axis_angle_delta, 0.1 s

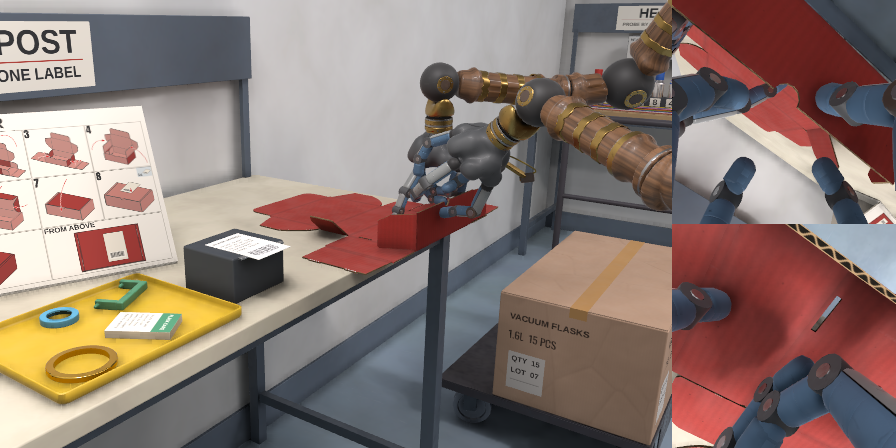R 617 -93 865, 0 -6 -100, 23 97 -6, 174, tips 0 -66 177, -25 0 112, -5 128 169, 17 0 147. L 553 49 948, 73 -11 -67, -66 10 -74, 77, tips 0 47 178, 50 0 179, 0 -50 179, -50 0 179. Base. Camera -36 1197 1264, 56 -78 -29, -81 -59 0

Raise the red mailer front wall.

right position: -0.2 -0.2 -0.9; rotation: -0.93 0.37 -0.05 2.5; gripper: 15.9; thumb: 0.0 0.0 0.0; index: 0.0 0.0 0.1; middle: 0.0 -1.3 0.7; ring: 0.4 0.0 -0.5
left position: -1.6 0.4 -0.6; rotation: 0.00 -0.97 -0.24 0.2; gripper: 7.2; thumb: 0.0 -0.5 -0.2; index: 0.0 0.0 0.0; middle: 0.0 0.0 0.0; ring: 0.0 0.0 0.0
base: 0.0 0.0 0.0
